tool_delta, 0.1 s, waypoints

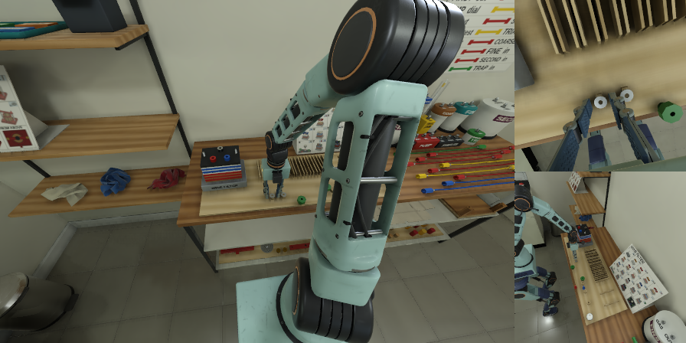R 65 599 438, 0 100 0, 99 0 11, 36. Base. Camera 638, 0 73 69, 100 0 0

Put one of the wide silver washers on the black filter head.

R500500499500500500464 B500500500
